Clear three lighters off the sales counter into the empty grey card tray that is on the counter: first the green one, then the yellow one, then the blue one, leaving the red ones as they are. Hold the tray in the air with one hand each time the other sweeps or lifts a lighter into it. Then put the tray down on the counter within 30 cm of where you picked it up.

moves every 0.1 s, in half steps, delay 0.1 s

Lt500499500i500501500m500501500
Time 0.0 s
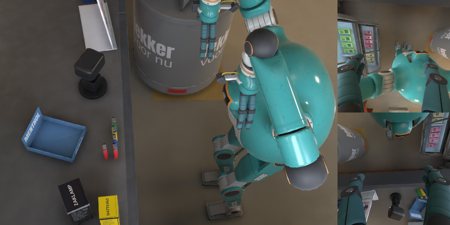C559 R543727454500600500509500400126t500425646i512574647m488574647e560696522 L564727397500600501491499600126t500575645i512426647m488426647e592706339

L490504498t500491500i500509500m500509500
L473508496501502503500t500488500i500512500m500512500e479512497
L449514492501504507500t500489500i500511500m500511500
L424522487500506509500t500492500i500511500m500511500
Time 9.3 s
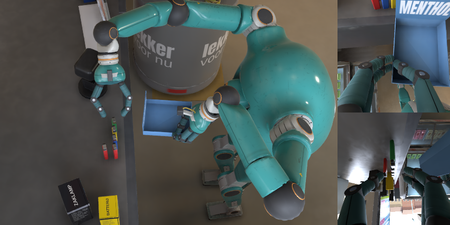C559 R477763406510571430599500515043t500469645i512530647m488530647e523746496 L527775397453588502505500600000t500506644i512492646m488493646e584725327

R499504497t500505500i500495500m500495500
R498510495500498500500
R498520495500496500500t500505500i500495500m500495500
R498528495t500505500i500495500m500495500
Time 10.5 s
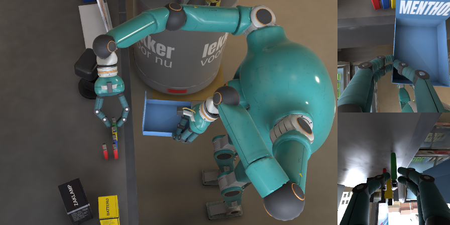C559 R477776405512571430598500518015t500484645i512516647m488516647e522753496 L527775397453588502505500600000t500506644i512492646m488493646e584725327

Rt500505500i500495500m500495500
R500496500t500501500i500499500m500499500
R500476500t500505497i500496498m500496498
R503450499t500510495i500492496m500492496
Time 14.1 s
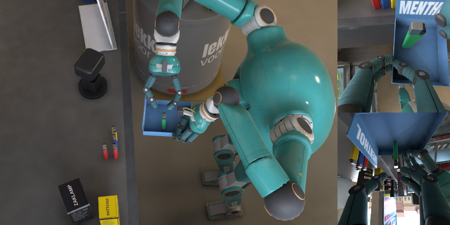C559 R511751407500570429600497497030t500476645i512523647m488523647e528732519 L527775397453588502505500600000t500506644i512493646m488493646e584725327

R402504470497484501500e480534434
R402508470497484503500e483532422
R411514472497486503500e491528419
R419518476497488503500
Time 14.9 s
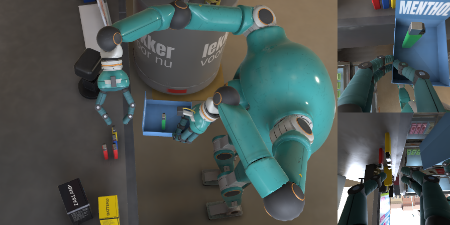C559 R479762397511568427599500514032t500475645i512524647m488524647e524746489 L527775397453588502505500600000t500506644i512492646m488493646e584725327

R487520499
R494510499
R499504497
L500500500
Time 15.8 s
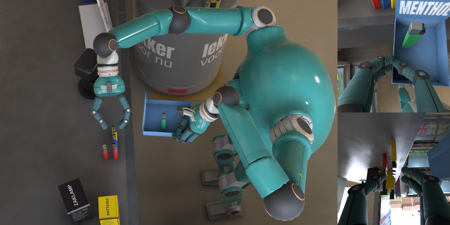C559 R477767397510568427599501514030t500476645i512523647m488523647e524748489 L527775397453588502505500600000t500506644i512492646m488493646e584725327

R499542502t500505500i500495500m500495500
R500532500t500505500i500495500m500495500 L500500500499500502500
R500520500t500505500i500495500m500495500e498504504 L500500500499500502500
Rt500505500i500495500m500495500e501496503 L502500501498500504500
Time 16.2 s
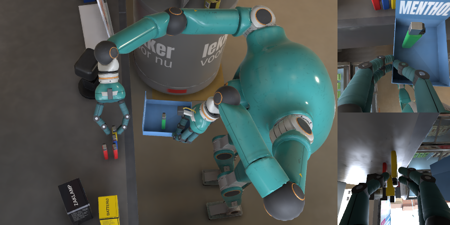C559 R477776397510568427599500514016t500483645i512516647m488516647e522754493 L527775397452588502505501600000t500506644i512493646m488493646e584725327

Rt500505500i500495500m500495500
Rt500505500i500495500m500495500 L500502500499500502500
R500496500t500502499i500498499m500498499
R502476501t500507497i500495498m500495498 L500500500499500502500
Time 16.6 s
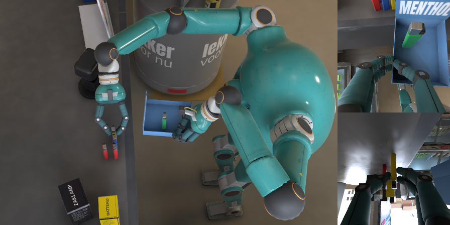C559 R477776397510568427599500514009t500487646i512513647m488513647e522753493 L527775397451587501505502600000t500506644i512493646m488493646e584725327

R504448502t500511494i500491496m500491496
R514418504500502500500t500513494i500490496m500490496
R527402508501504498500i500489496m500489496
R534398513501506498500
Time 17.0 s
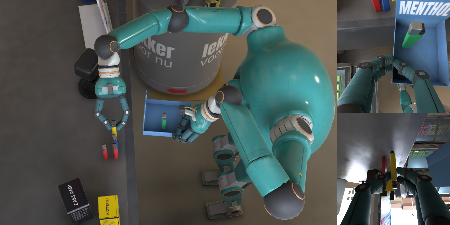C559 R478766398510568427599500514007t500488645i512512647m488512647e523748492 L527775397450587500505502600000t500506644i512493646m488493646e584725327

R541402517500506500500e513442528
R557422524500508500500i500490496e511450562
R575448533499512497500e504464586
R590474539500514496500e508476601 Lt500477487i500519491m500522488
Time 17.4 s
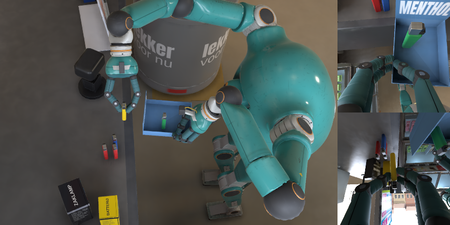C559 R488745402506568427600500508007t500488645i512512647m488512647e526736499 L527775397450587500505502600000t500506644i512493646m488493646e584724327

R598490541499512497500e516476600
R601510540501512498500 L500498500
R595526537501512498500
R564554523499508497500
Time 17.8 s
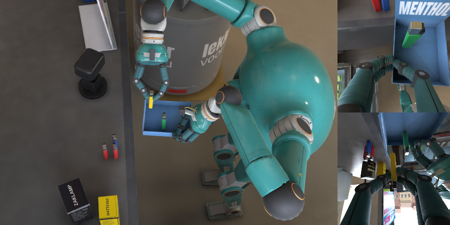C559 R511744411499568427600498496007t500488645i512512647m488512647e530731525 L527775397450587501505502600000t500507645i512493646m488493646e584725327

R528588506e497524530
R505590498e491528514
R500568496
R501546498
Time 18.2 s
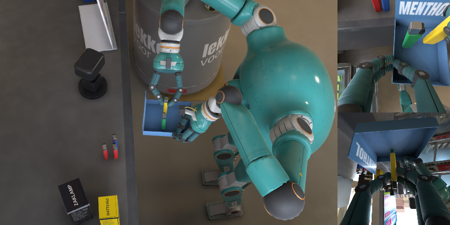C559 R517758413498567426600497494007t500488645i512512647m488512647e530734529 L527775397450587500505502600000t500507645i512493646m488493646e584725327

R501528498
R500512500
hold
hold
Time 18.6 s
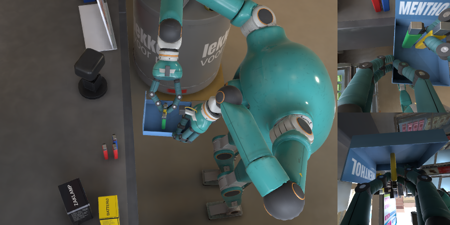C559 R517766413498567426600497494007t500488645i512512647m488512647e528738530 L527775397450587500505502600000t500507645i512493646m488493646e584725327

R500502500t500510496i500491496m500491496
R500504500t500504499i500496499m500496499
R500502500t500499500i500501500m500501500
R500494500t500498500i500502500m500502500
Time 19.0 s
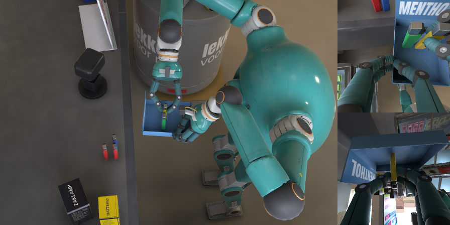C559 R516766413498568426600497494009t500487646i512513647m488513647e528738530 L527775397450587500505502600000t500507645i512493646m488493646e584725327

R500474500t500497500i500503500m500503500
R498452499t500496500i500504500m500504500
R488432492500498500500t500490500i500510500m500510500e505474480
R473428483500496500500e501476465
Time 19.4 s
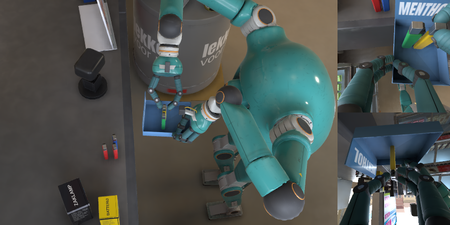C559 R516759413498568426600497494016t500483646i512516647m488516647e529736529 L527775397450587500505502600000t500507645i512493646m488493646e584725327

R444456468497492501500e487502448
R420488454495488502500t500497500e476524432
R407506448495488502500
R408508446494488504500
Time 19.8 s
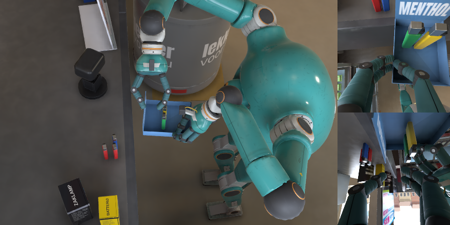C559 R503751405503566425600497502031t500475646i512524647m488524647e526736518 L527775397450587500505502600000t500507645i512493646m488493646e584725327

R415514450494488504500
R422520455497490503500
R434538463497492503500
R446558469
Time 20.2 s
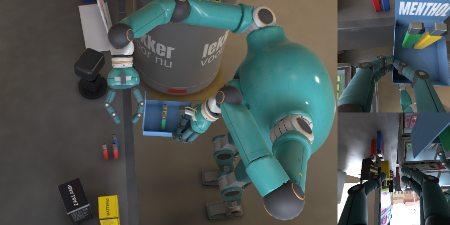C559 R486754394509563423599499511032t500475646i512524647m488524647e524743497 L527775397450587500505502600000t500507645i512493646m488493646e584725327

R462558478499500502500
R479538488499500502500
R489522495
R495512497
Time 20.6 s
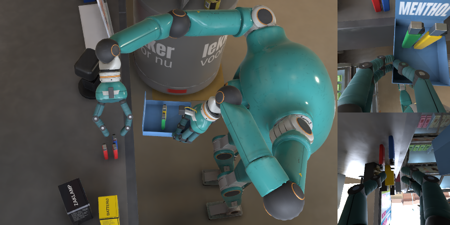C559 R479765390510563423599500513032t500475646i512524647m488524647e524749486 L527775397450587500505502600000t500507645i512493646m488493646e584725327

R498504499500500500500
hold
hold
R500516500t500505500i500494500m500494500e497504507
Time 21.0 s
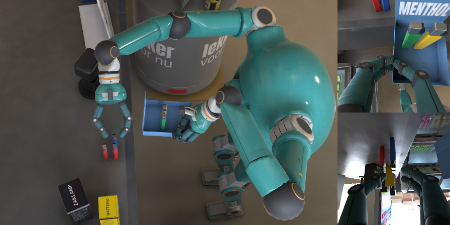C559 R478766390510563423599500513032t500475646i512524647m488524647e524750485 L527775397450587500505502600000t500507645i512493646m488493646e584725327

R498534499e493514515
R497544501t500505500i500494500m500494500e491522516
R498542499t500505500i500494500m500494500
R500530500t500505500i500494500m500494500
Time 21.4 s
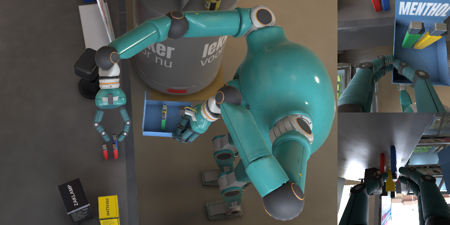C559 R478774390510563423599500513020t500481646i512518647m488518647e523754488 L527775397450587500505502600000t500507645i512493646m488493646e584725327

R502520501t500505500i500494500m500494500
Rt500505500i500494500m500494500
R500502500t500505500i500494500m500494500
Rt500501500i500497500m500498500
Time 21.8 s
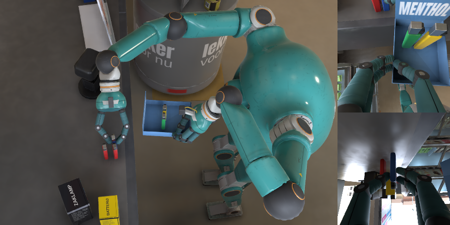C559 R478776390510563423599500513010t500485646i512512647m488512647e522756489 L527775397450587500505502600000t500507645i512493646m488493646e584725327

R500496500t500505498i500496498m500495498
R500476500t500510495i500492496m500492496
R502450501t500514494i500490495m500489495
R512424508500502500500t500513494m500490495
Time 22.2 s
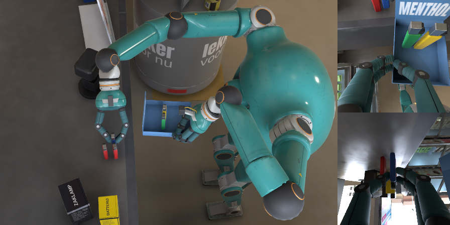C559 R478771390510563423599500513007t500486645i512511647m488511647e523753488 L527775397450587500505502600000t500507645i512493646m488493646e584725327

R522406515500504500500t500513494i500490495m500489495
R525400522500506500500i500490496e510440527
R530402525501506498500e513442530
R546420539499506497500e505456562
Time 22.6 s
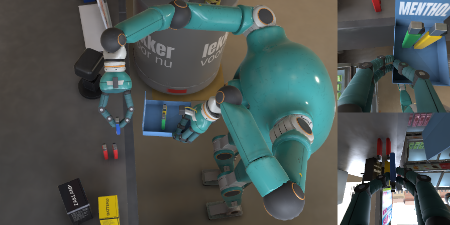C559 R482753394507563422600500509007t500487645i512511647m488511647e524744491 L527775397450587500505502600000t500507645i512493646m488493646e584725327

R563444554499506497500e499470597
R574468565499508497500e505478617
R581492568501510498500
R584498570501508498500
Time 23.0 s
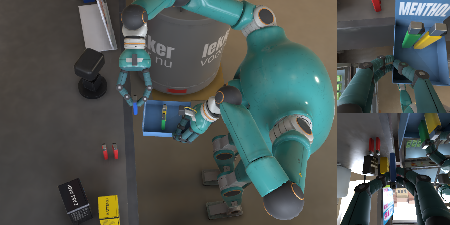C559 R496743406504562422600498503007t500487645i512511647m488511647e525737509 L527775397450587500505502600000t500507645i512493646m488493646e583725327

R583506569501508498500
R575518561499508497500e529494590
R564538552499506497500e528500577
R540568527e512518550
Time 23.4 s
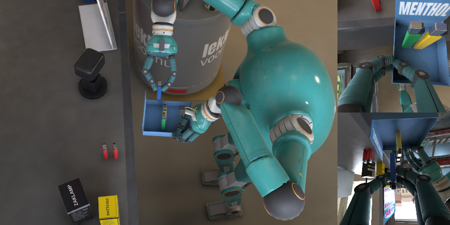C559 R513745420498562422600497496007t500487645i512511647m488511647e530734532 L527775397450587500505502600000t500507645i512493646m488493646e584725327

R514586502501500498500e495532520
R502582492e489534506
R501556494e493520501
R501540498
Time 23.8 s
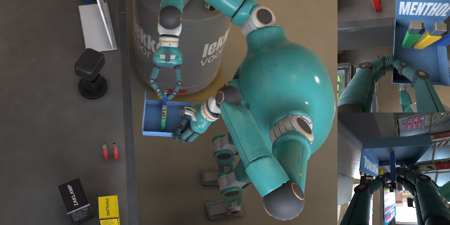C559 R517763421498562422600496495007t500487645i512511647m488511647e531741540 L527775397450587500505502600000t500507645i512493646m488493646e584725327

R500524500
hold
R500504500
Lt500477486i500519490m500520489
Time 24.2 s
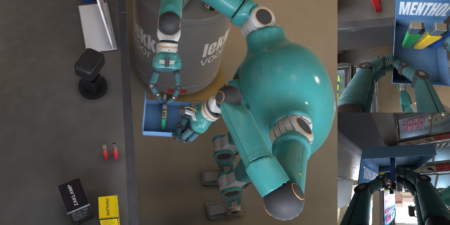C559 R517766421499562422600497495007t500487645i512511647m488511647e531742540 L527775397450587500505502600000t500507645i512493646m488493646e584725327

hold
R500500500t500510496i500492497m500492497
R500504500t500503499i500497499m500497499
Rt500499500i500501500m500501500
Rt500498500i500502500m500502500
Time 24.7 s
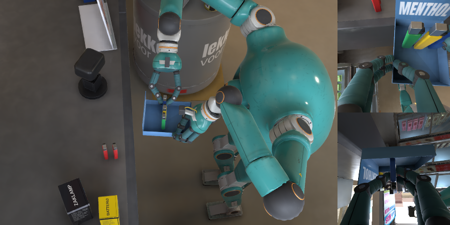C559 R517766421499562422600497495008t500486645i512511647m488511647e530742540 L527775397450587500505502600000t500507645i512493646m488493646e584725327

R500494500t500497500i500503500m500503500
R500478509t500496500i500504500m500504500
R503460523t500489500i500511500m500511500
R506444540t500492500
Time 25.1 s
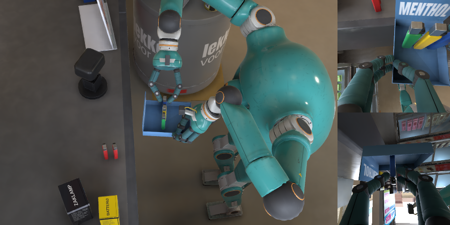C559 R517763422499562422600496495016t500482645i512515647m488515647e531742540 L527775397450587500505502600000t500507645i512493646m488493646e583725327

R513434552e530476536 L499498502
R524438562e539474544 L494496499
R532446570 L487490499
R534454569 L477486498499500502500
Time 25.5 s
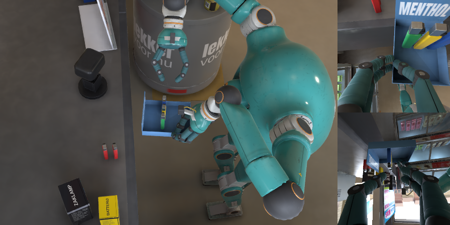C559 R521749436498562422600497495032t500475645i512524647m488524647e540737551 L526774397450587500505502600000t500507645i512493646m488493646e583724327

R530464560 L468482498
R521474541 L457474498
R512482526 L449468496501500503500e487490514
R506492511 L441468495500500504500
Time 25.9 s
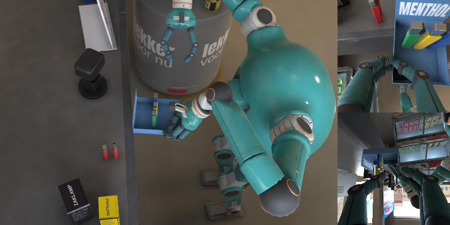C559 R526743446498562422600497495032t500475645i512524647m488524647e545736558 L518770397450586500505503600000t500507645i512493646m488493646e581724329

R503498503 L434468496500500504500
L430476494
L427482495
L427490495
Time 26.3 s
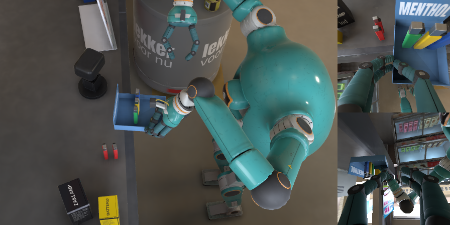C559 R527742447499562422600497496032t500475645i512524647m488524647e546736559 L502763395448586500505503600000t500507645i512493646m488493646e574723334

L426496494e469498525
L426500494
L426498494
L425498496
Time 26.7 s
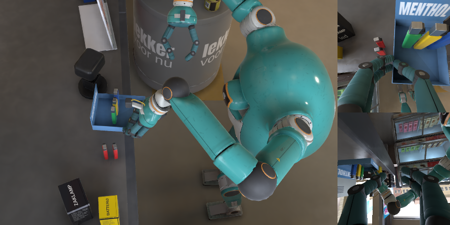C559 R527742447499562422600496496032t500475645i512524647m488524647e546737559 L487763394448586500505503600000t500507645i512493646m488493646e568723338

L427500497
L427502495
L426502494
L426500494
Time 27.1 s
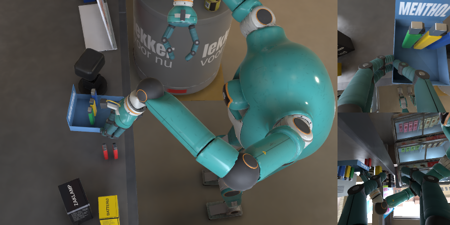C559 R527742447499562422600497496032t500475645i512524647m488524647e546736559 L469763393448586500505503600000t500507645i512493646m488493646e557726346

L425500496
L429504496
L432510495
L443518496
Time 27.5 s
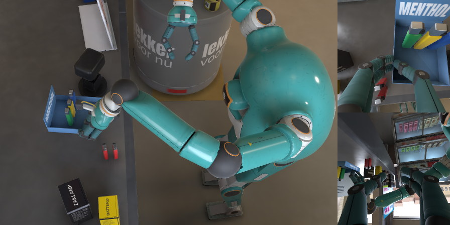C559 R527742447499562422600497496032t500475645i512524647m488524647e546736559 L453765391448586500505503600000t500507645i512493646m488493646e548730356

L457528498
L472536498
L481542498e492516503
L487544499e496512498
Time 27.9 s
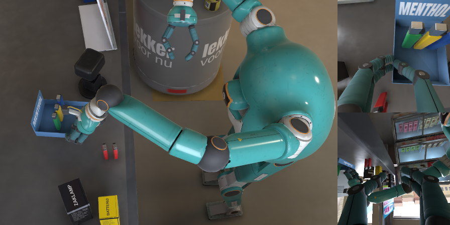C559 R527742447499562422600497496032t500475645i512524647m488524647e546736559 L446772391448585500505503600000t500507645i512493646m488493646e544734360

L491544500
L496544500
L496532500
L498524499
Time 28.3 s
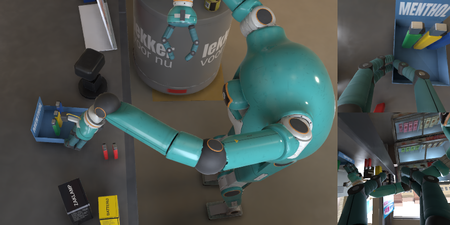C559 R527742447499562422600496496032t500475645i512524647m488524647e546736559 L444781391448585500504503600000t500507645i512493646m488493646e543737359

L500516500
L500512500
L500512500
L500508500
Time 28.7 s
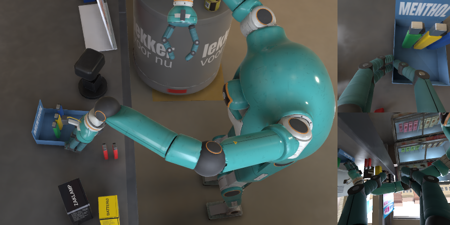C559 R527742447499562422600497496032t500475645i512524647m488524647e546736559 L444784391448585500505503600000t500507645i512493646m488493646e543738359

hold
L500500500
hold
hold
L500504500
L500506500
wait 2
L500500500
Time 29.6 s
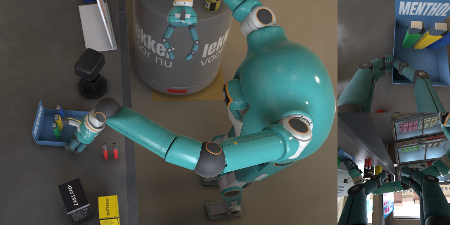C559 R527742447499562422600496496032t500475645i512524647m488524647e546736559 L444785391447585500505503600000t500507645i512493646m488493646e543739358

hold
hold
hold
L500500500
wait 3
Lt500483491i500514493m500514493
Lt500495497i500504498m500504498
Lt500501500i500499500m500499500
Lt500502500i500498500m500498500
Lt500503500i500497500m500497500
Lt500504500i500496500m500496500
Lt500514500i500487500m500487500
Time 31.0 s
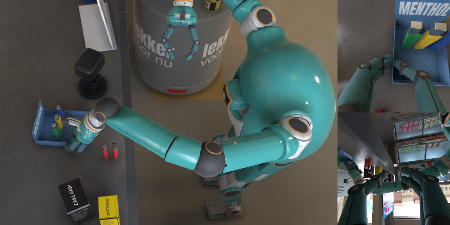C559 R527742447499562422600497496032t500475645i512524647m488524647e546736559 L444785391448585500505503600002t500510645i512490646m488490646e543739358

Lt500518500i500483500m500483500
hold
hold
Lt500503500
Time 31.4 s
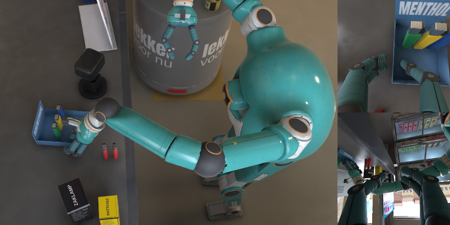C559 R527742447499562422600497496032t500475645i512524647m488524647e546736559 L444785391448585500505503600033t500526645i512476646m488476646e543739358

hold
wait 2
L500498500
L502488501
L503472499
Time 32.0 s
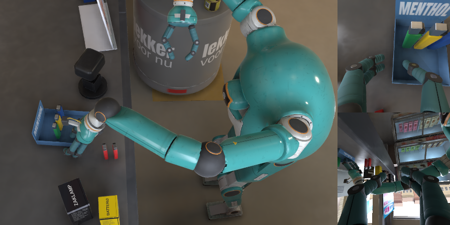C559 R527742447499562422600496496032t500475645i512524647m488524647e546736559 L444784391448585500505503600039t500529645i512472646m488473646e543738358

L507448499
L514428498
L529416494
L544418490
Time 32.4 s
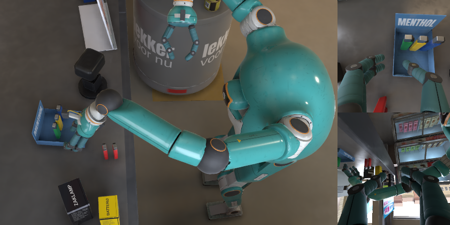C559 R527742447499562422600497496032t500475645i512524647m488524647e546736559 L448769390447585500505503600039t500529645i512472646m488473646e546733358

L550426488
L545438488
L533458491
L520472496
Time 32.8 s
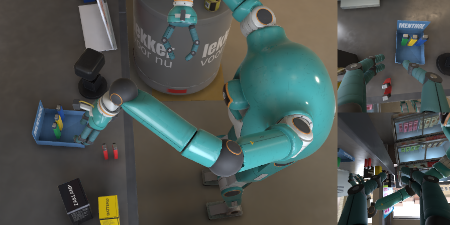C559 R527742447499562422600497496032t500475645i512524647m488524647e546736559 L457757388447585500505503600039t500529645i512472646m488473646e551727354

L508486497
L503496499
hold
hold
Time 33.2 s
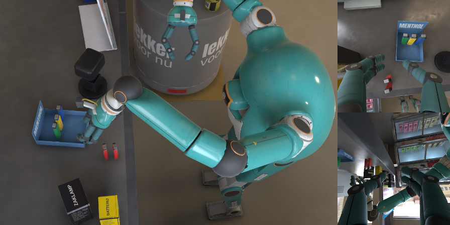C559 R527742447499562422600496496032t500475645i512524647m488524647e546736559 L459754388447585500505503600039t500529645i512472646m488473646e553725353

hold
hold
hold
hold
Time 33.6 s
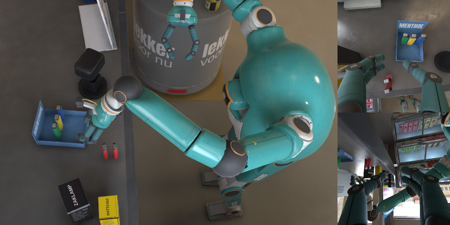C559 R527742447499562422600497496032t500475645i512524647m488524647e546736559 L459754388448585500505503600039t500529645i512472646m488473646e553725353

hold
hold
hold
hold
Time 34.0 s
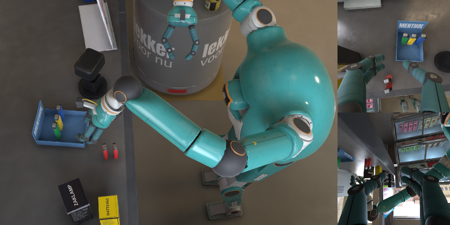C559 R527742447499562422600497496032t500475645i512524647m488524647e546736559 L458754388448585500505503600039t500529645i512472646m488473646e553725353

done
